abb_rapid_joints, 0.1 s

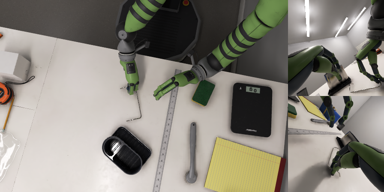R joints -66 82 -66 115 -33 -40 60, 659 -40 25, 26 -9 -96, 89 42 20, 1, tips 14 30 147, 23 46 144, 6 47 144. L joints 8 49 -2 114 -57 -70 1, 692 88 124, 58 -59 -56, -39 40 -83, 19, tips 15 -24 147, 23 -58 144, 6 -58 144. Torso joints 524. Camera 883 57 1029, -19 -3 -98, -20 98 1
T_ROB_R: MoveAbsJ [-65.8,82.5,-66.1,115.1,-32.9,-40.3,59.9], vmax, fine, tool0;
T_ROB_R: g_MoveTo 1.3;
T_ROB_R: Set_thumb [14.5,29.9,146.7];
T_ROB_R: Set_index [23.3,45.8,144.1];
T_ROB_R: Set_middle [5.6,46.7,143.9];
T_ROB_L: MoveAbsJ [7.8,49.1,-2.3,113.7,-57.4,-70.5,1.2], vmax, fine, tool0;
T_ROB_L: g_MoveTo 19.5;
T_ROB_L: Set_thumb [14.7,-23.8,146.8];
T_ROB_L: Set_index [23.4,-58.2,143.7];
T_ROB_L: Set_middle [6.0,-58.3,143.6];
Set_torso [523.9];

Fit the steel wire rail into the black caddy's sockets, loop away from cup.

T_ROB_R: MoveAbsJ [-57.5,76.8,-65.5,114.3,-43.1,-52.4,58.8], vmax, fine, tool0;
T_ROB_R: g_MoveTo 0.0;
T_ROB_R: Set_thumb [16.4,39.9,145.7];
T_ROB_R: Set_index [21.8,40.1,141.6];
T_ROB_R: Set_middle [6.0,42.6,141.6];
T_ROB_L: MoveAbsJ [6.9,51.4,-1.7,114.1,-55.3,-71.2,-1.5], vmax, fine, tool0;
T_ROB_L: g_MoveTo 19.8;
T_ROB_L: Set_thumb [14.8,-23.5,146.8];
T_ROB_L: Set_middle [6.0,-58.5,144.1];
